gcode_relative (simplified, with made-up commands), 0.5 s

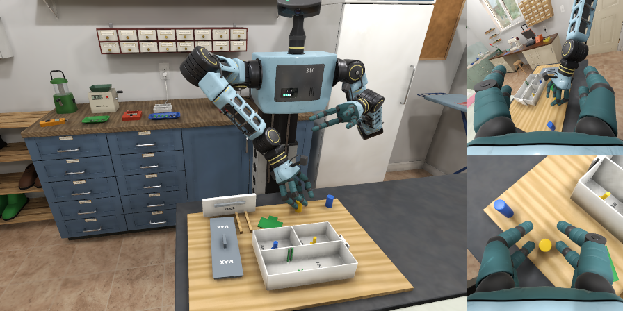R 483 -106 61, 46 45 -77, 70 -71 1, 34, tips 19 -25 131, 19 25 131, -19 25 131, -19 -25 131. L 394 -4 284, 43 -89 -15, -86 -35 -37, 112, tips 19 66 131, 19 -66 131, -19 -66 131, -19 66 131. Base. Camera 1139 -446 571, -88 16 -45, 18 98 0

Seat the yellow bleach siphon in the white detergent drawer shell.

T1 G91 G1 X0.0 Y0.0 Z0.0 A0.0 B0.0 C0.0 S14.9
T1 M100 (thumb) 0.0 6.3 -1.5
T1 M100 (index) 0.0 -8.4 -1.9
T1 M100 (middle) 0.0 -8.3 -1.8
T1 M100 (ring) 0.0 8.3 -1.8
